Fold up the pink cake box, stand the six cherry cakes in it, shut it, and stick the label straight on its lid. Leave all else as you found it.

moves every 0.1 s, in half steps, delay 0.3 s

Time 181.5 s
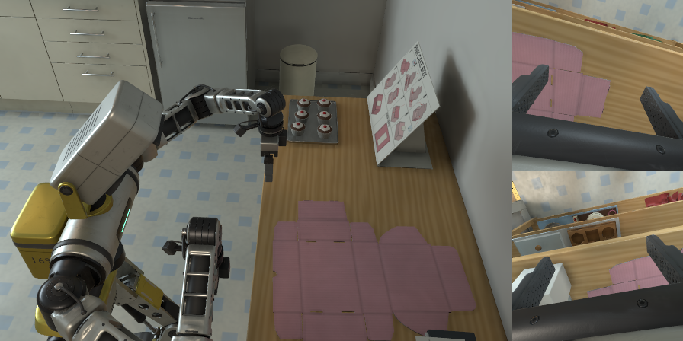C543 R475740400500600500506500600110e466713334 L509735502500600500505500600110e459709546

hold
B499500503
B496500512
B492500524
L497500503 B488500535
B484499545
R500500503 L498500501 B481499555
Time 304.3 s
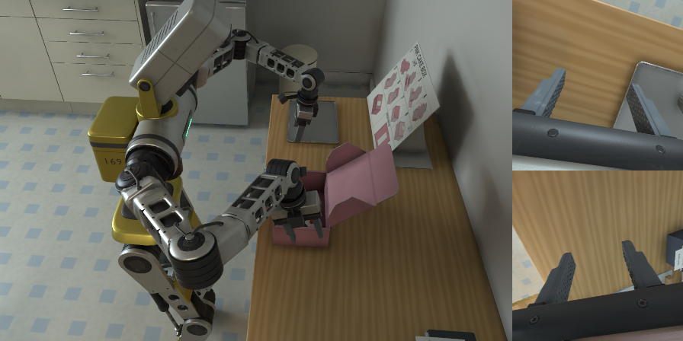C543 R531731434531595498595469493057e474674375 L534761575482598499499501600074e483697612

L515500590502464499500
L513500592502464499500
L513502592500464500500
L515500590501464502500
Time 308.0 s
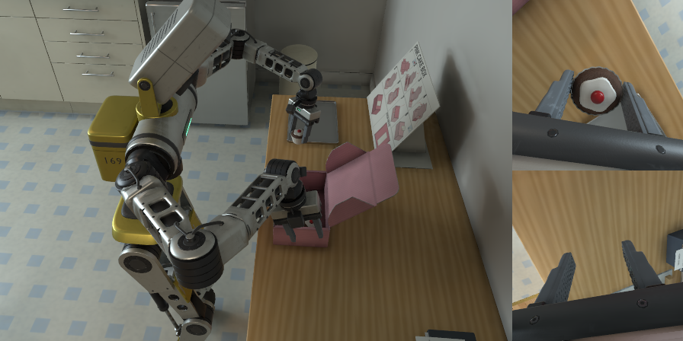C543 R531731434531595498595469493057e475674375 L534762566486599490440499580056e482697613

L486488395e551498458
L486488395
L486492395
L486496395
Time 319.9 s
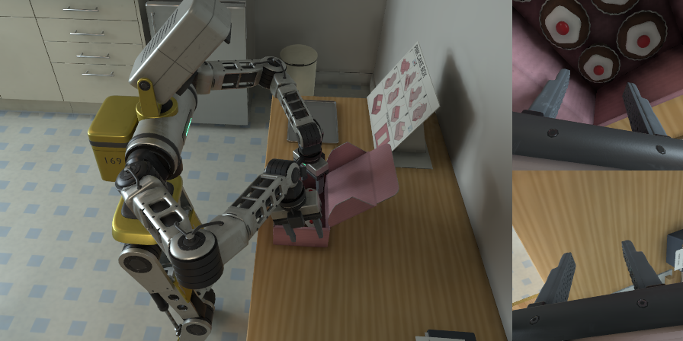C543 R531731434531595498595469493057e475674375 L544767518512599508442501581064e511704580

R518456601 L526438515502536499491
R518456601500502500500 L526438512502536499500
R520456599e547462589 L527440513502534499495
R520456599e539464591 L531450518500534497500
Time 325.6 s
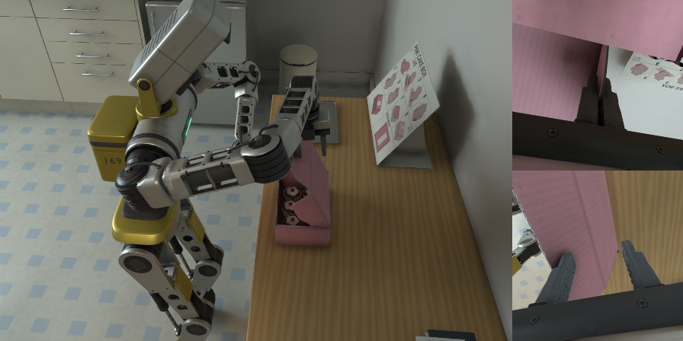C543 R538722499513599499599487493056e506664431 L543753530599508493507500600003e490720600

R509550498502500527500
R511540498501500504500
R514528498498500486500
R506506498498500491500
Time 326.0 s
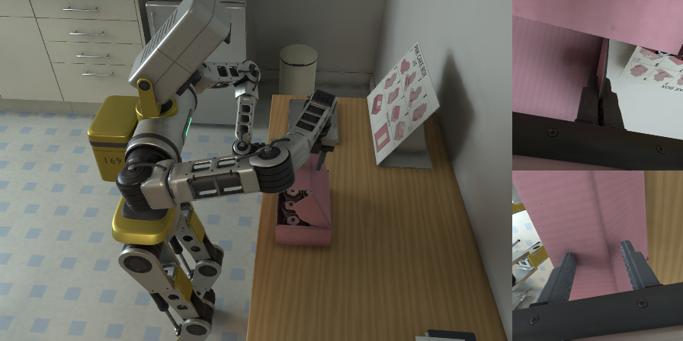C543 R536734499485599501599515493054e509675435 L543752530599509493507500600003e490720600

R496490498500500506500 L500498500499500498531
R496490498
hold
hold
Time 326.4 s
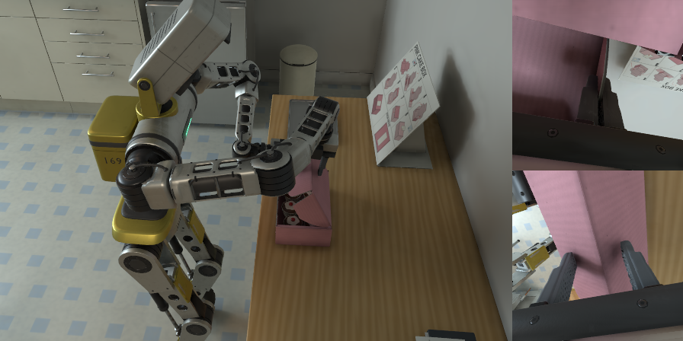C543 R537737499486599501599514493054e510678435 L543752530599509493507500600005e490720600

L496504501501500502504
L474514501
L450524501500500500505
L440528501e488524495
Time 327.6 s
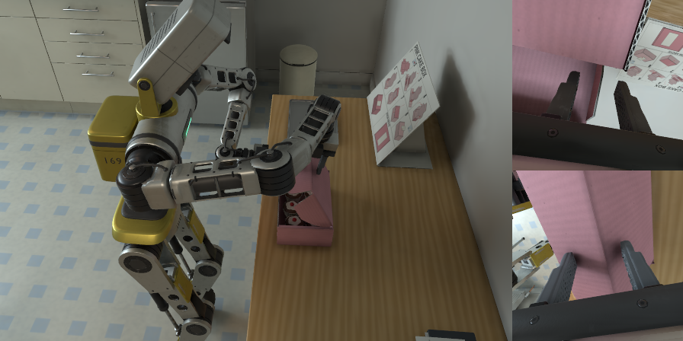C543 R536736499484599501598516494054e510678435 L529758530599509493507500600043e487725599

R501502502 L520504570498508528500
R500504500 L528506547499508533500
L533508529499508535500
R500504500 L535510520497508537500
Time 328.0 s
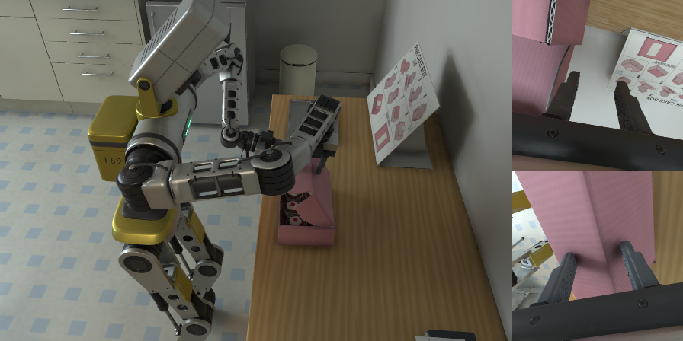C543 R536736499484599501599516494054e510678435 L532758546596524487513502599043e476711613

R500504500500500497500 L536510517497506537500
R500506500 L534510515497506537500
L533510517497508537500
R500506503500500497500 L533510514497508537500
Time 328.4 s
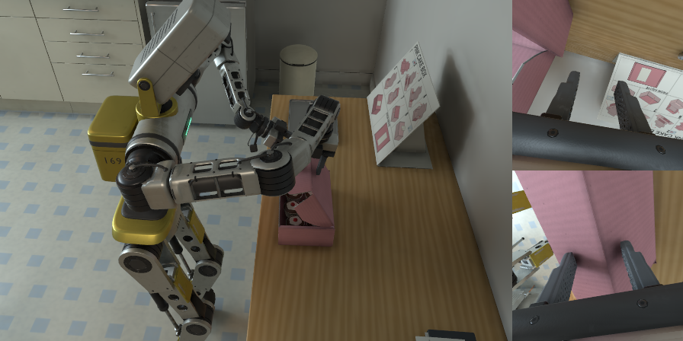C543 R536736499484599501599516494054e510678435 L540760552586548482517507598043e466699619

R498506501 L533510508496506538506e530482492
R498508501500500497500 L533512501496504538500e545482488
R497508500500500497500 L531512499496504538506e551484482
R494510500499500496500 L530514495496504538500e555484479
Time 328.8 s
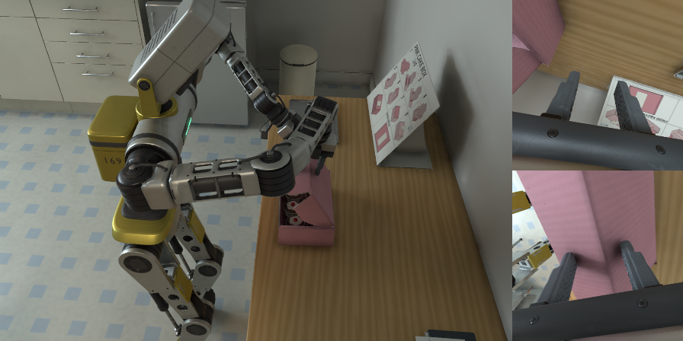C543 R535737499486599501599514494054e510678435 L547762555569569476519514597043e467695619

R494508500499500496500 L532514491493504538506
R494510500499500496500 L532512488493504538500
R494510500499500496500 L532512488494502536507
R494510500 L532512488494502536500
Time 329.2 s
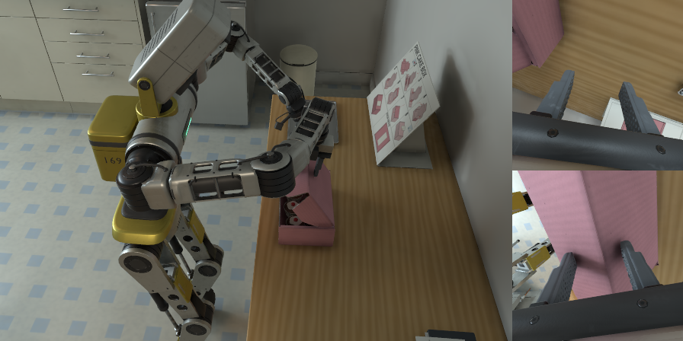C543 R534739499488599500599512494054e510678434 L555765555543585471517524596061e481691614

R494510500500500497500 L531512489493504538506
R494510500500500494500e499494496 L529512485493504538500
R494510500e499492498 L529512478493504535507
R496512501500500494500 L519516457492504531500
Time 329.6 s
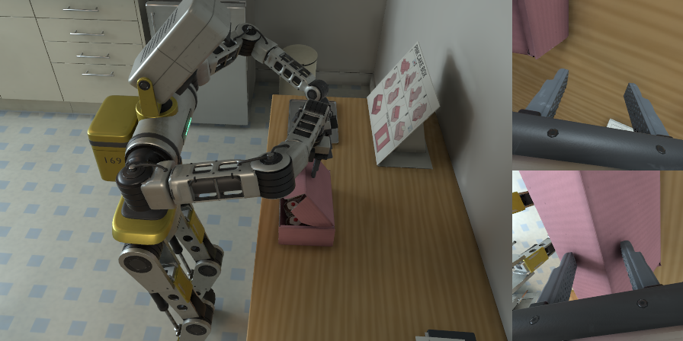C543 R532740499490599500599510494054e510678433 L562767552520592467511531594074e491690607

R494514500499500493500 L508520435492506528506
R494514500498500491500 L499526416493508525500e548524421
R497514500499500493500 L493526400491508521500
R497512500500500494500 L486522395495508515500
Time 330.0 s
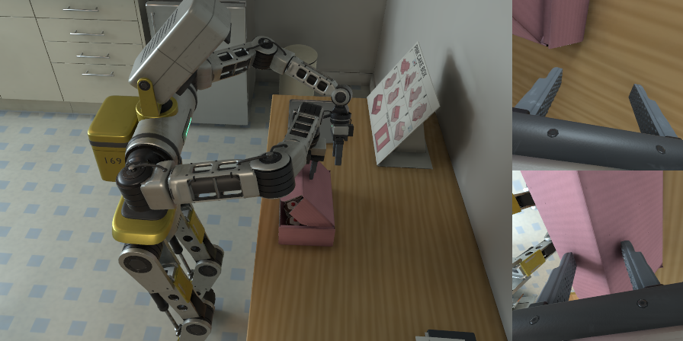C543 R531742499494600500600506494054e510677432 L566770545495592461506539592087e505695594

R499510498500500494500 L482516397497504508500
L479510396498502504500
L480504404e515498456
L487502440
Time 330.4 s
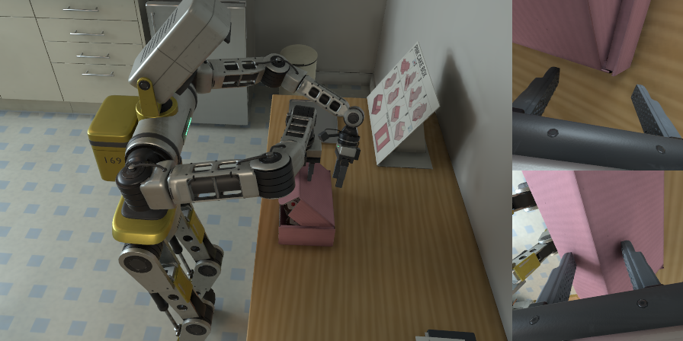C543 R530745499499600500600501494055e510676432 L564775523479588457505545589087e514701577

hold
R501502502
hold
R501504502500500497496
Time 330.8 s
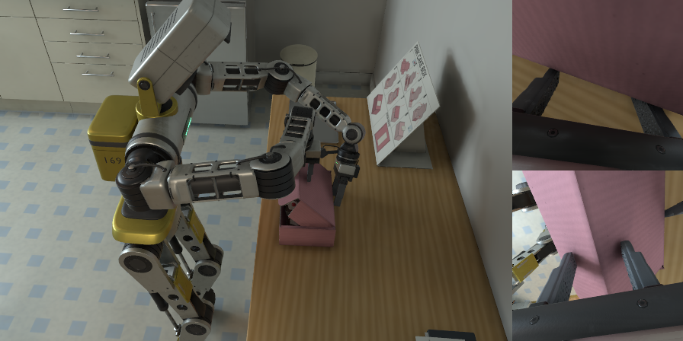C543 R530745499500600500600500494054e510676431 L561776507478588457505545589087e517702568

R506510500500500487500 L497502500
R511518498499500474500 L499502498
R511526498497502466500
R506532498497502463500
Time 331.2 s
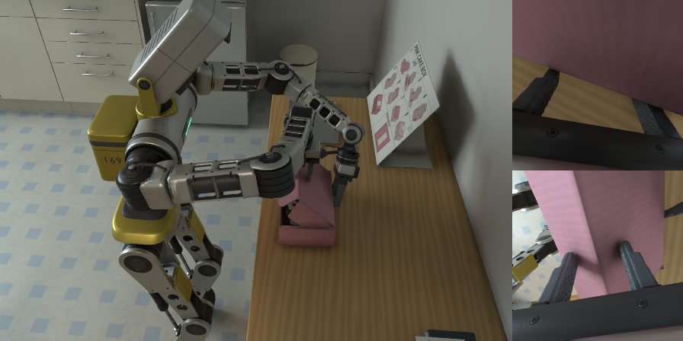C543 R530745499502600500600498494051e510676431 L561776507478588457505545589087e517702568

R497538500498500464500
R493542501498500470500
R493546501499500480500
R493546501501500492508
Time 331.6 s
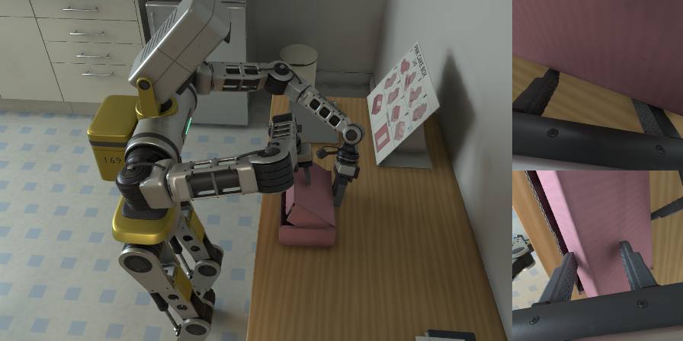C543 R531751499525597498597475494051e509674432 L561776506479587457505545589087e517702567

R493534501501500507500
R492520499501500520510 L498500501
R492512499501500526500
R490512501501500528504
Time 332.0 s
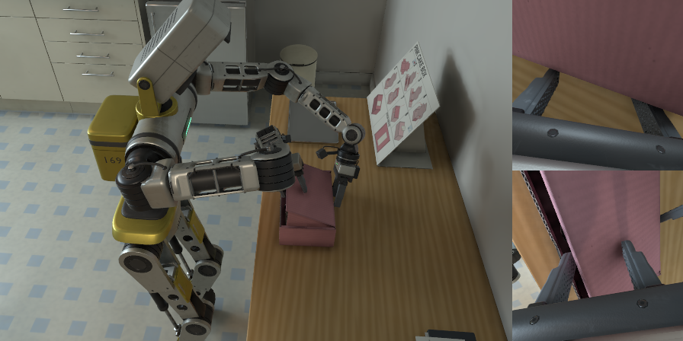C543 R528761499533594498594466494060e510677436 L561776506478587457505545589087e517702567

R490514501502500527500
R492516499502500524506
R493518501501500523500
R493516501501500523500
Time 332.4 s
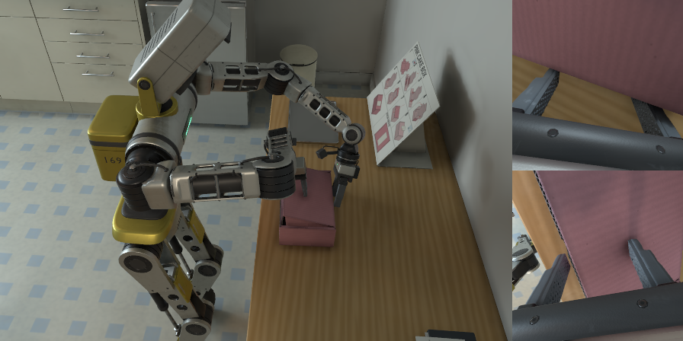C543 R526763499517599499598483494071e510680434 L561776506478587457505545589087e517702567

R494512500500500516500
R497510500
R497508500
R498508501
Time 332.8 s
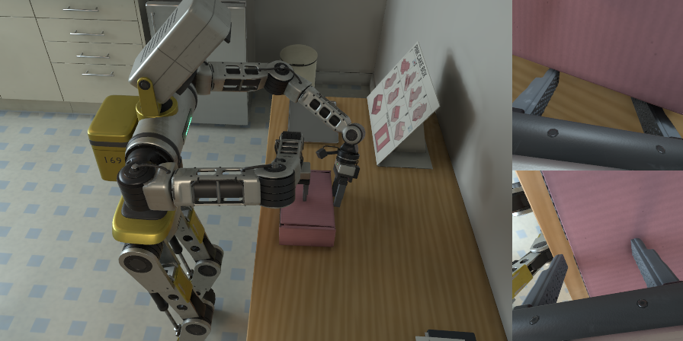C543 R525766499501600500600499494077e511686433 L561776506478587457505545589087e517702567

hold
hold
R502464493500500500500 L514462507
R508428482500500497493 L526426515500500500496
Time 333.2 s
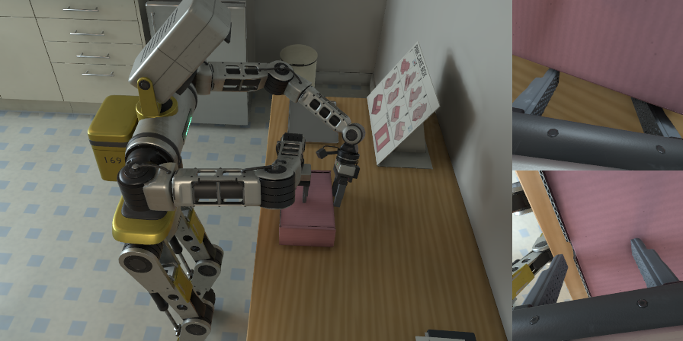C543 R525767499500600500600500494077e511687433 L561776506478587457505545589087e517702567

R525434455501500489500 L526414517503500497500
R538462430500498482494 L515426514509498495484
R549480413500498476500e490484461 L499440511518498493500e499442514
R551488406500498476494e473474420 L482450510523498490482e495436515
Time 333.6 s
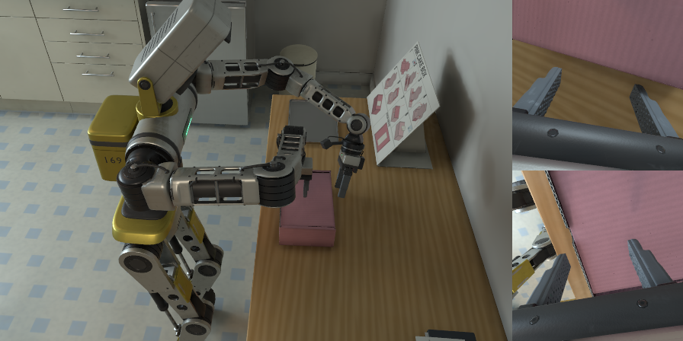C543 R526757497503600500600497494070e510682430 L564765509478588457505545589083e517698568

R551492400502498475500 L475456508528496486500e494434511
R553492399502500475494 L472460508531496487484e491442508
R554492400501500473500 L472460508529496488500e492444499
R554492403501498473493 L472466508526498488500
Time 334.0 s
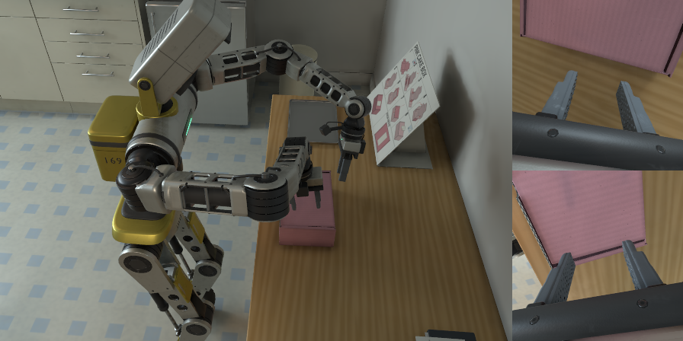C543 R537753477520598500598480495058e506676415 L563753511485594470506532595048e517686571

R553492402501498473500 L465480509526498488500
R553490402501498473494 L463494509525496489500
R553492402499498474500 L476500505516498494500
R553492402499500474494e451514447 L493500501
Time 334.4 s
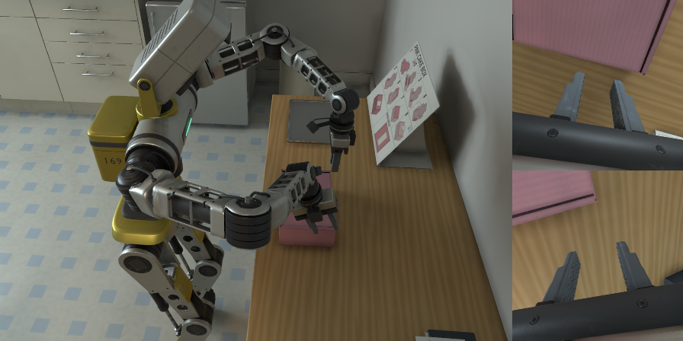C543 R549752455540592502592461496045e497675397 L557745513496599491506510599032e514674572

R553492402501500473500e451512452
R553490402501498473497
R551490403502498475500
R550492402502500475500
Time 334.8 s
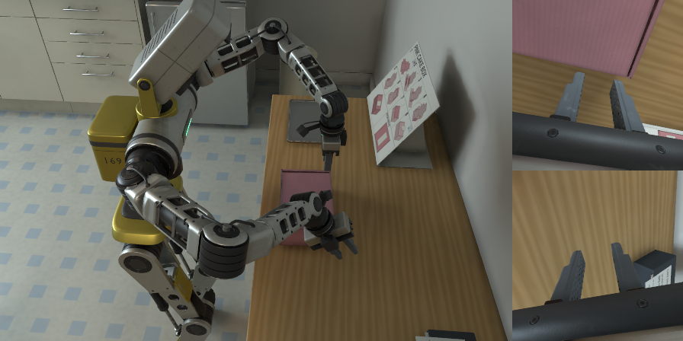C543 R560750433557582502582443496033e486678383 L553744514500600500505500600032e513669571

R551494400501500473500 L500500500
R553494402501498473500
R551494403501498473500e487518491
R550494402501500473500e492522494
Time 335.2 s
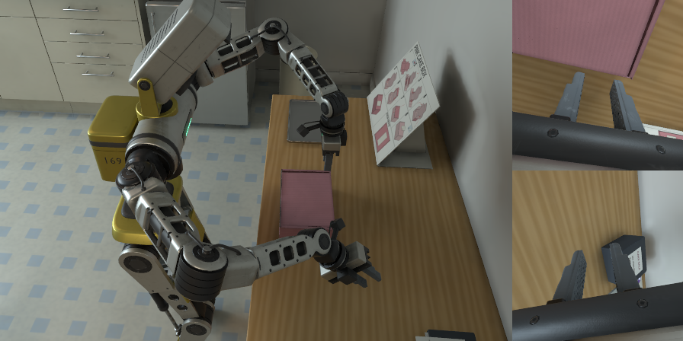C543 R571748411572569503569428496030e476682375 L553744514500600500505500600032e514669571

R550494402501500473500e496536495
R546494407500500476500e503540500 Le502502499
R528496444500500484500
R510496484
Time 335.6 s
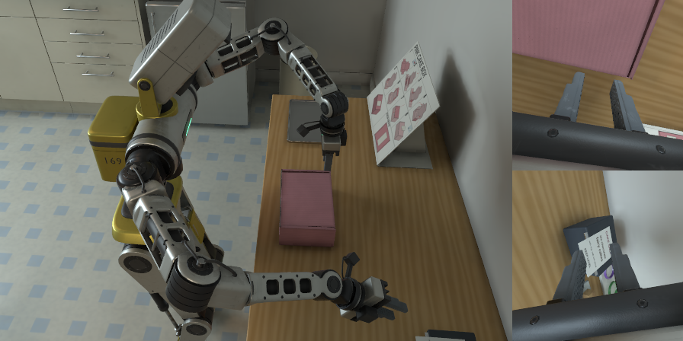C543 R583747390584553504554416497030e472687372 L552744514500600500505500600032e513669571

R502498499
hold
R503508500
R511546501
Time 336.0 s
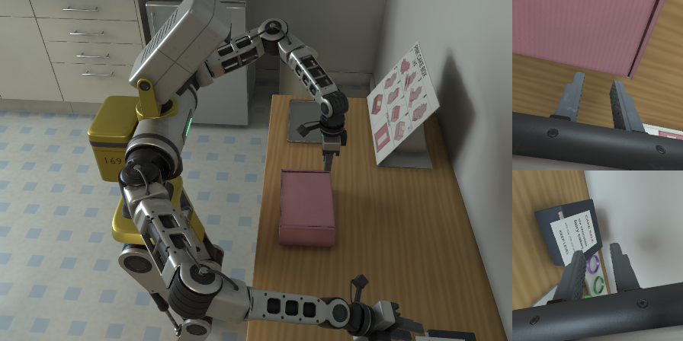C543 R587746380589545505545411498030e472692372 L552744514500600500505500600032e514669571

R520584499
R523596496
R524582495
R528552499500502500500
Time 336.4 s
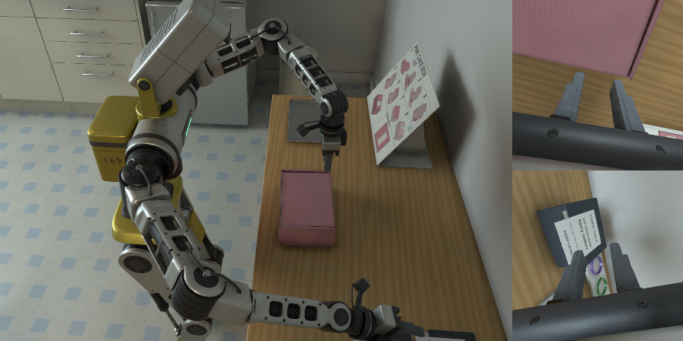C543 R589753379589545505545411497030e474696373 L552744514500600500505500600032e514669571

R534524502500502500470
R525508502
hold
R507506499
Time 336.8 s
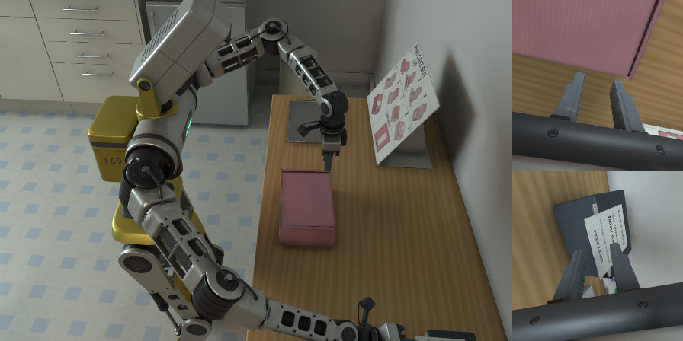C543 R595768379589545504546411497025e482708381 L552744514500600500505500600032e514669571

hold
hold
hold
hold
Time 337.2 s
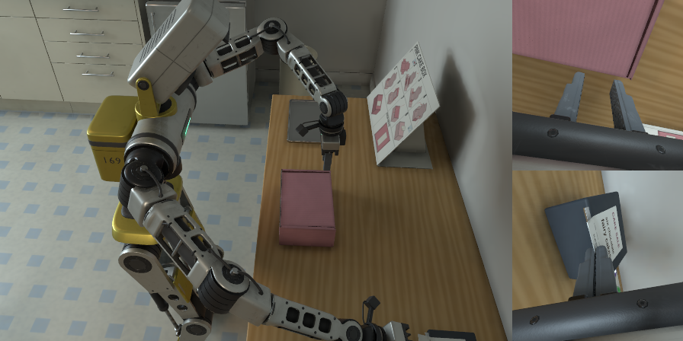C543 R597766379590544504544410497000e485709384 L552744514500600500505500600032e514669571

R503518500
R504504502
R506486500
R508470501
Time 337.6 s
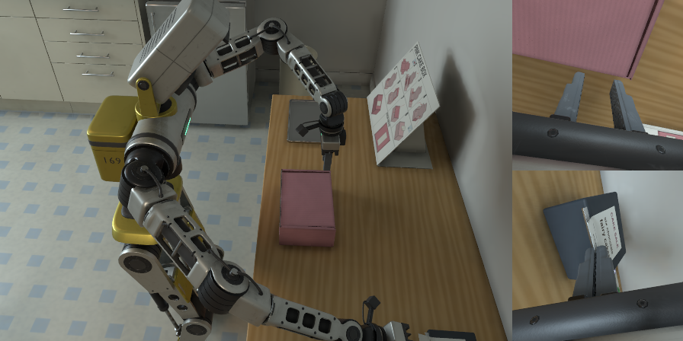C543 R597766379590543504543410497001e485709384 L552744514500600500505500600032e514669571

R511454501
R508452503
R507450499
R505452503501500502500
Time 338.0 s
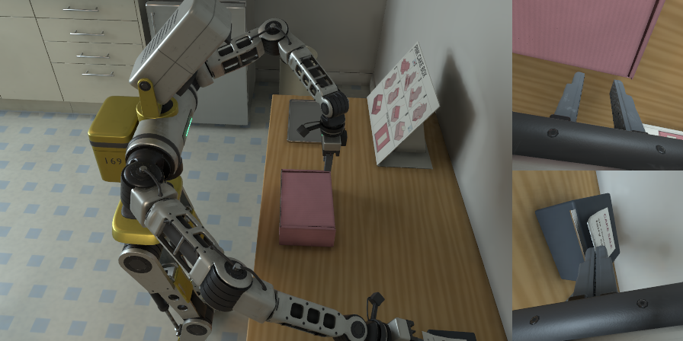C543 R599761379589545504545411497000e486704383 L553744514500600500505500600032e514669571

R500454513
R485462537501500507500
R467472560500500513500
R455480579499498514500e469470476
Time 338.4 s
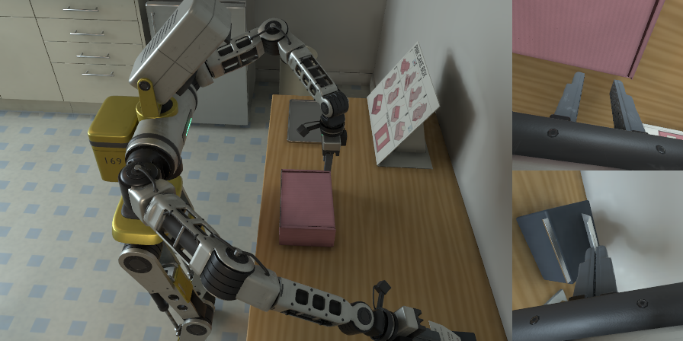C543 R600750380589546504546411497000e487694383 L553744514500600500505500600032e514669571

R447486588500498516500e468488475
R445488592502498517500e478490484
R448484595502500514500e490482495
R448486595500498513500e497484500
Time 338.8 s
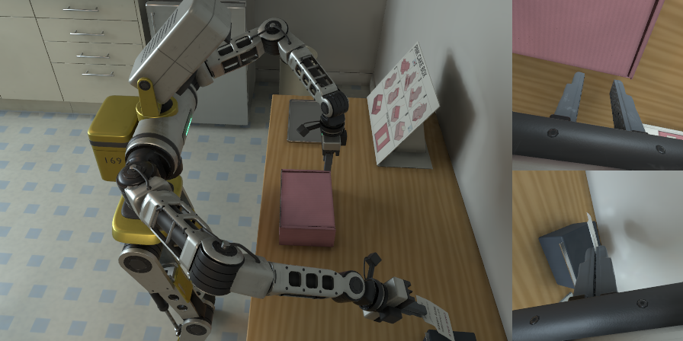C543 R592744394585553504553415497000e483685379 L552744514500600500505500600032e514669571

R448490595501498510500e503490503
R446494594501500507500e509494508
R448498595501500504500
R449498597
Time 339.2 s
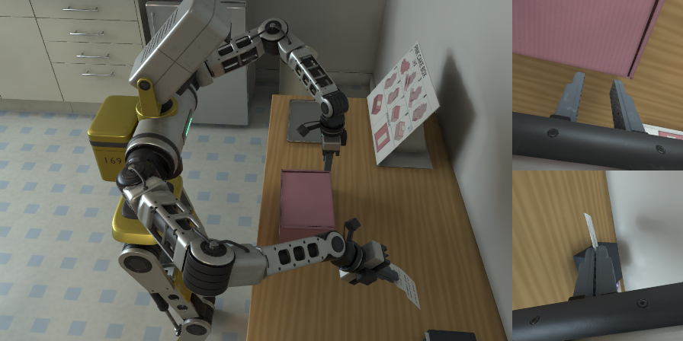C543 R580741414578562505562422497000e479682377 L552744514500600500505500600032e514669571

R448502595501498502500
R446500594e533498529
R448500593e540496537
R449502594e545500543
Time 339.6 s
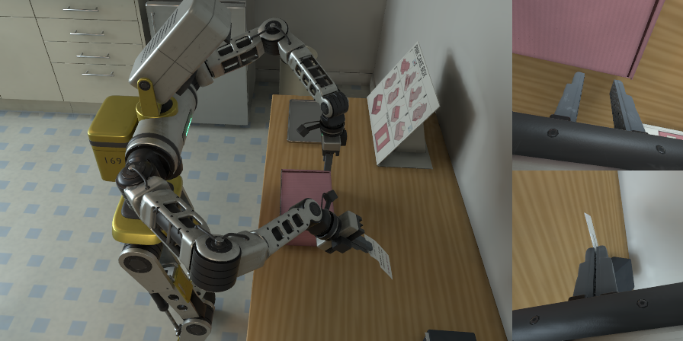C543 R569740435577564506564423496000e482682379 L552744514500600500505500600032e514669571

R448502595500498500500e549504553
R448502595500498497500e552498566
R449506594499498496500e553500573
R451510593498498491500e552512582
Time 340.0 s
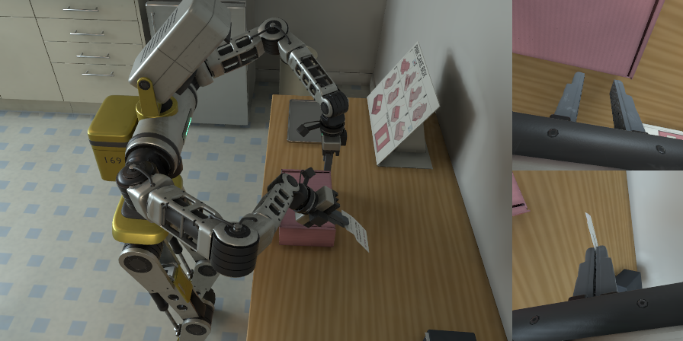C543 R557740456577564507564423497000e491682387 L552744514500600500505500600032e514669571

R451514593500500487500e550526592
R451514593500500484500e545532604
R451516593500500482500e537536616
R451518593499500480500e527516635
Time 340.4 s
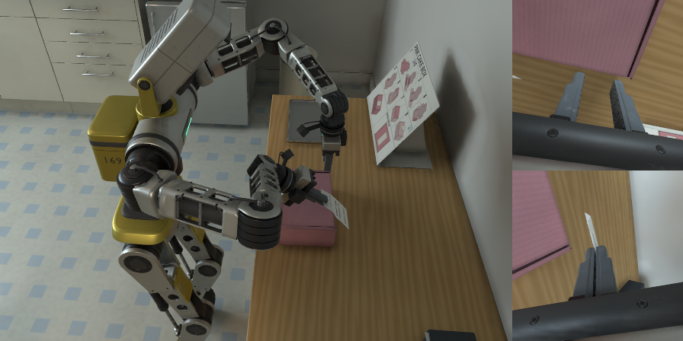C543 R546742477580560507560420498000e502683403 L552744514500600500505500600032e514669571

R454518587500498482500e514492639
R472508553501498489500e502490588
R490502516
hold
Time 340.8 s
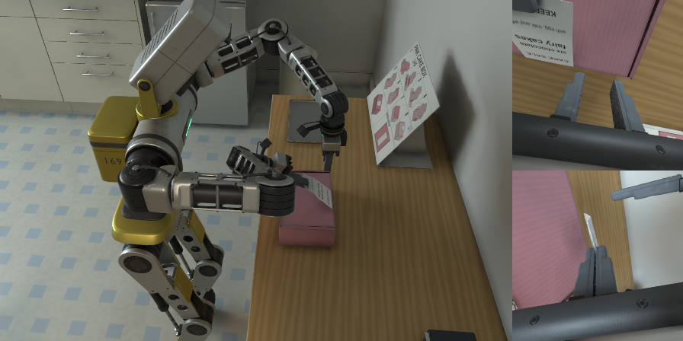C543 R535746498587548507548413498000e511689429 L552744514500600500505500600032e514669571

hold
R500510500e498500510 L494510478
R502520499500502500500e499500514 L489522454500502500500
R503522497e499498517 L487528445500504500500
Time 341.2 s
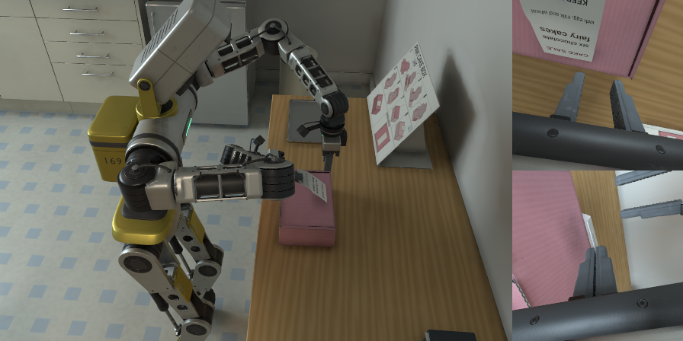C543 R533746502589545508546411498000e511687440 L553744513500600500505500600032e514669571

R503522497500502500500e499498517 L488528450
R493526501 L491532465
R486532502498502501500 L496538483
R483536502 L498538494
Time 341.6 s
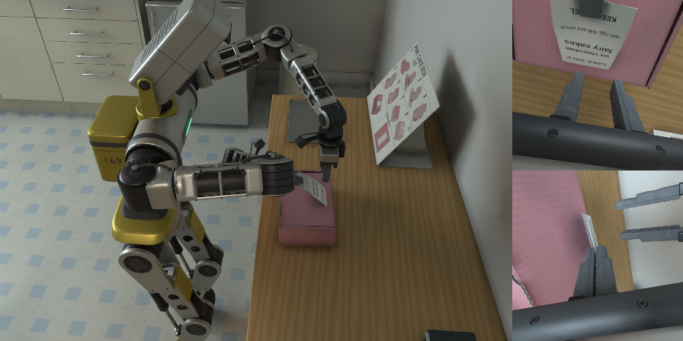C543 R533750501589545507545411497000e511687442 L550749504500600500507500600032e516671565

R480536501 L499540498
R483536502 L500542500
R487534500 L500544500e503518492
R493520501 L500538500
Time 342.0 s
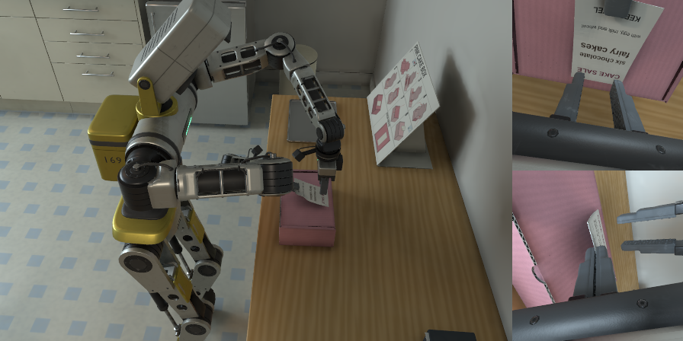C543 R530757502589546505546411498000e511691446 L549757501500600500507500600032e518675560

R497506500500500500514 L500530500
R497500500500500500512 L500518500
hold
R502500499
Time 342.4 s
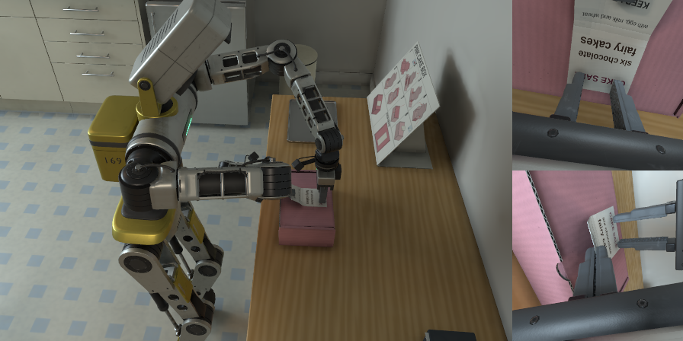C543 R528763502589545505546411498000e510697449 L549766501500600500507500600032e519679558

R500500500
R492494499
R480488499
R475486498
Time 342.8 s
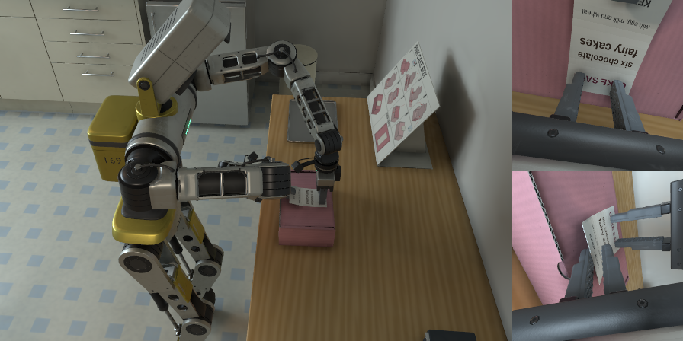C543 R528763502589545505546411498012e510697449 L549766501500600500507500600032e519680558

R477488498
R486494499
hold
hold
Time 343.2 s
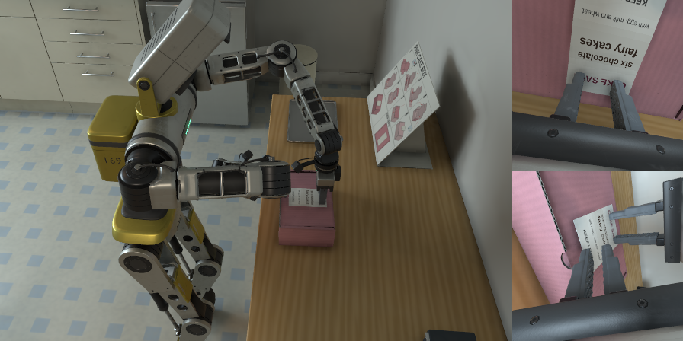C543 R523761502589545505546411498012e510696449 L549766501500600500507500600032e519680558

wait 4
R503500500
hold
hold
R502502499
R500502494500500503500
R498500476497500515500
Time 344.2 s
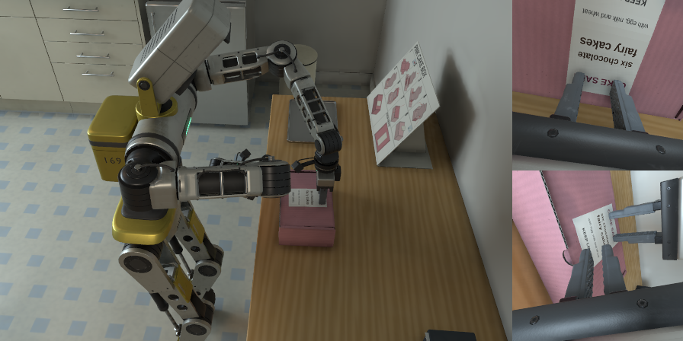C543 R522760502589545505546411498012e510696450 L549766501500600500507500600032e519680558

R495500457495500528500
R494500450495500534500
R492498448495500534504 L498504501
R493494443495500534500 L491494502
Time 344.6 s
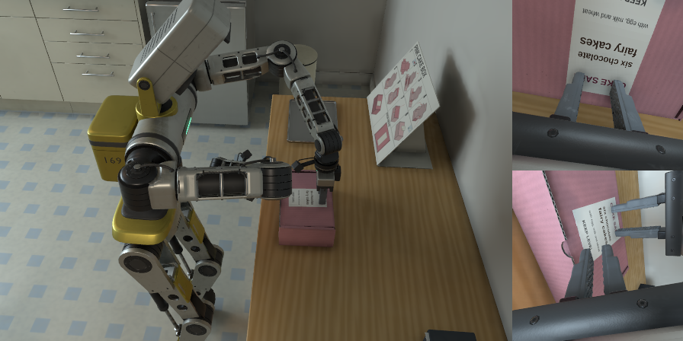C543 R522760498585552505552415499012e510695447 L549766501500600500507500600032e519680558

R492488436496502535511 L481482506500498500500
R494478426499504535500 L470484505
R499472416499504535513e460440386 L463498503500498500500
R501468409499504535500 L473514502
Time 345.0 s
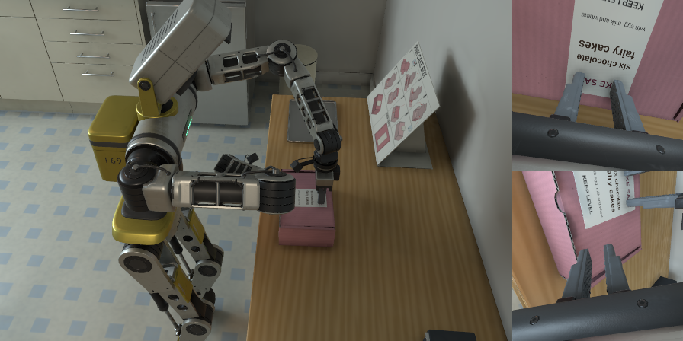C543 R520759486569573502573431502027e511687429 L548766501500600500506500600032e519680559

R499468416499504533500 L486520502
R498480449500502518500 L493516501
R501494483500500506500 L496504498
R502500499 L490492501e497486500
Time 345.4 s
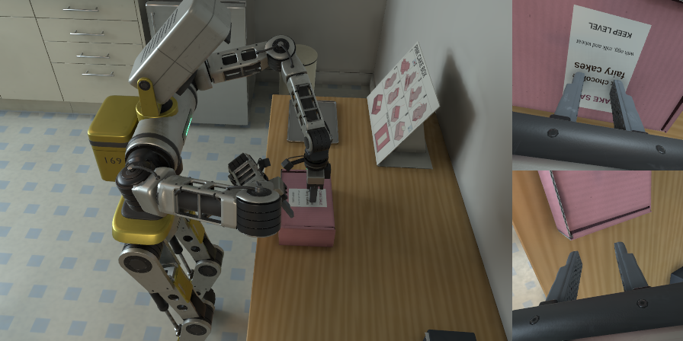C543 R519753467547588500588453500040e502676405 L542766502500600500505500600032e518677561

L480480501
L472484501
L467500502
L476514502
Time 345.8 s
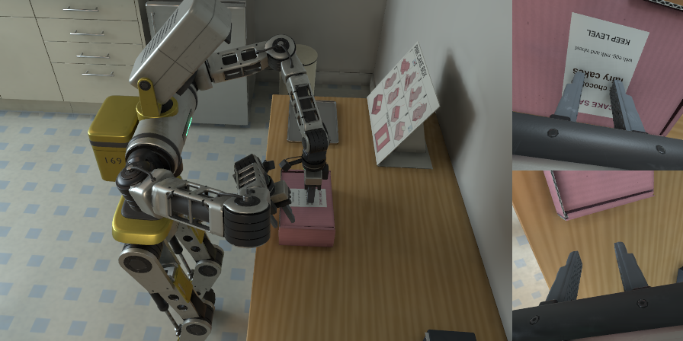C543 R519751463542591500591458500040e496673396 L540766502500600500505500600032e518677561

L487520500
L494516500
L497504500
L490490501
